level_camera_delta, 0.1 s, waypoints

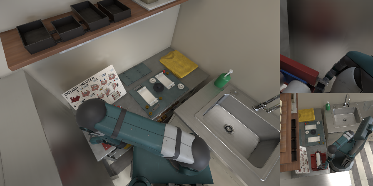R -298 800 209, -51 44 74, -82 0 -57, 10, tips 14 28 124, 16 63 125, 6 44 65. Base. Camera 971, 0 85 53, 100 0 0

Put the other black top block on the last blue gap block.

R501505499499500500490t500505499i500496499m500500500
